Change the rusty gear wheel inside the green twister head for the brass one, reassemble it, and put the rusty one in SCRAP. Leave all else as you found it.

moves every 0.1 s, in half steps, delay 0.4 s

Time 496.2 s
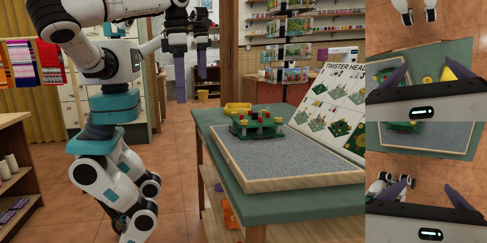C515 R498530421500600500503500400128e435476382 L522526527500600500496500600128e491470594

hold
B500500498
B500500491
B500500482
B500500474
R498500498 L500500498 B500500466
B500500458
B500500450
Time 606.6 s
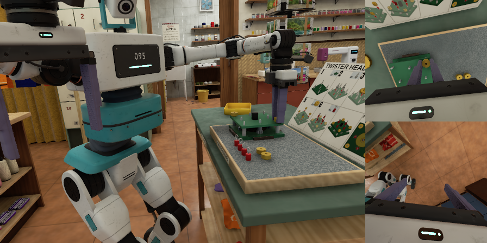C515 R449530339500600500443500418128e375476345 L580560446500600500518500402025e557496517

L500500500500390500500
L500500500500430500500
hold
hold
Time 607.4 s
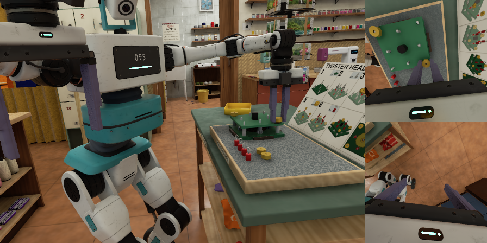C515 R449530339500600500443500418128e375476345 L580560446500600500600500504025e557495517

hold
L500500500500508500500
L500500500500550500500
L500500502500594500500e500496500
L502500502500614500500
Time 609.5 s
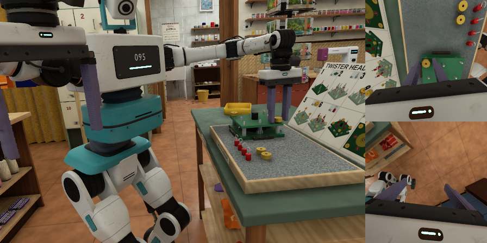C515 R449530339500600500443500418128e375476345 L580559446500600500401500489041e557497517

L500500500500618500500e500496498
L500500500500618500500
L502500500500610500460
L500500500500568502460
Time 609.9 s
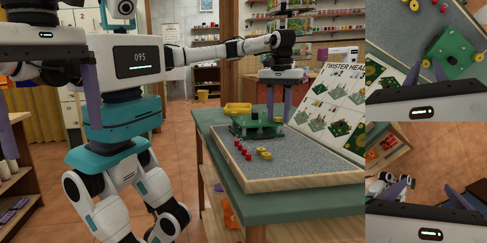C515 R449530339500600500443500418128e375476345 L580560446500600500430500571041e557498517

L500500500500524500460
hold
hold
L500500500500500500473
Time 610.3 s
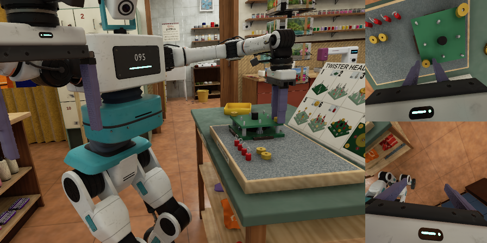C515 R449530339500600500443500418128e375476345 L580560446500600500509500600041e557498517

L500500500500492500500
L500500500500450500500
L500500500500406500500
L500500500500386500500
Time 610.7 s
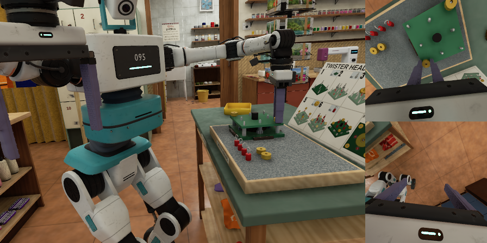C515 R449530339500600500443500418128e375476345 L580560446500600500520500598026e557498517

L500500500500382500500e501494496
L500500500500380500500
L500500500500380500500
L500500500500382500500
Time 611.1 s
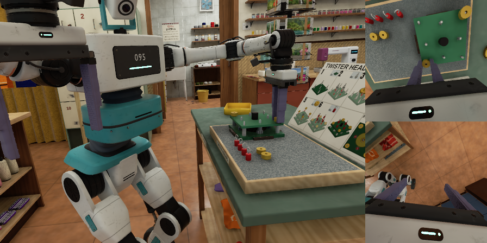C515 R449530339500600500443500418128e375476345 L580560446500600500494500600025e557498517

L500500500500382500500
L500500500500380500500e500494500
L500500500500380500500
L500500500500382500500
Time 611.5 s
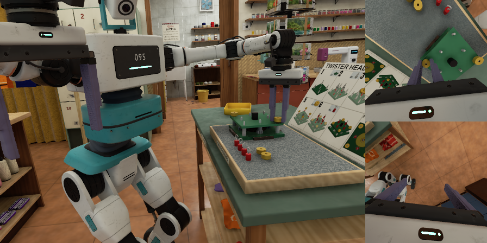C515 R449530339500600500443500418128e375476345 L580560446500600500412500548025e557497517

L500500500500382500500
L500500500500380500500e497490504
L500500500500380500500
L500500500500382500500
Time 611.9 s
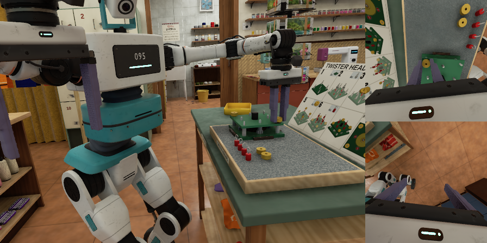C515 R449530339500600500443500418128e375476345 L580560446500600500408500461025e557497517

L500500500500382500500
L500500500500382500500
L500500500500382500500
L500500500500380500500
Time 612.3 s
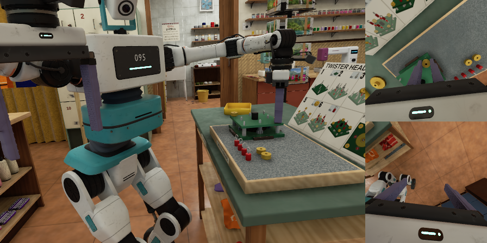C515 R449530339500600500443500418128e375477345 L580559446500600500463500407025e557495517

L500500500500380500500
L500500500500382500500
L500500500502390500500e498490500
L500500500502430500500
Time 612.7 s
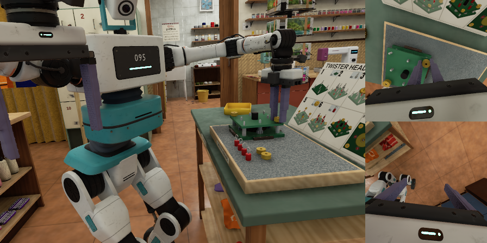C515 R449530339500600500443500418128e375476345 L580559446500600500558500419025e557495517

hold
L500500500500496500500
hold
hold
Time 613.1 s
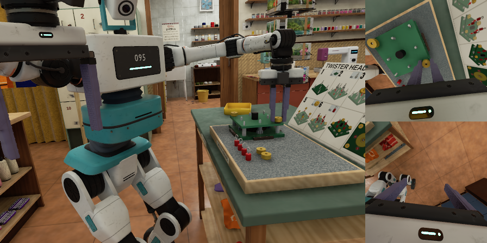C515 R449530339500600500443500418128e375477345 L580559446500600500600500493025e557494517

L500500500500500500516
hold
hold
hold
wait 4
